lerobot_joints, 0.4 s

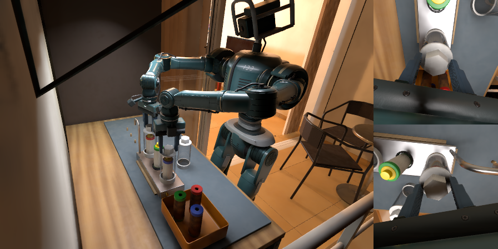R joints 90 27 -95 86 -89 85 -139, 503 -103 207, -1 1 -100, 31 -95 -1, 49. L joints 95 25 -103 86 -85 80 139, 504 97 206, 0 0 -100, -98 19 0, 49. Torso joints 490. Base. Camera 824 744 671, -47 -77 -44, -87 49 7
{"right_j1.pos": 89.7, "right_j2.pos": 27.0, "right_j3.pos": -94.9, "right_j4.pos": 86.3, "right_j5.pos": -89.1, "right_j6.pos": 84.7, "right_j7.pos": -139.0, "right_grip.pos": 45, "left_j1.pos": 95.0, "left_j2.pos": 25.1, "left_j3.pos": -102.7, "left_j4.pos": 85.9, "left_j5.pos": -84.6, "left_j6.pos": 79.9, "left_j7.pos": 138.6, "left_grip.pos": 45, "t1.pos": 489.6, "forward.pos": 0.0, "left.pos": 0.0, "turn_left.pos": 0.0}

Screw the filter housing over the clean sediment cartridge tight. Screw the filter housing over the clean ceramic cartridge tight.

{"right_j1.pos": 89.8, "right_j2.pos": 26.9, "right_j3.pos": -95.1, "right_j4.pos": 86.6, "right_j5.pos": -89.5, "right_j6.pos": 84.7, "right_j7.pos": -139.8, "right_grip.pos": 8, "left_j1.pos": 95.0, "left_j2.pos": 25.1, "left_j3.pos": -102.7, "left_j4.pos": 85.9, "left_j5.pos": -84.6, "left_j6.pos": 79.9, "left_j7.pos": 139.7, "left_grip.pos": 8, "t1.pos": 489.6, "forward.pos": 0.1, "left.pos": -0.1, "turn_left.pos": 0.0}
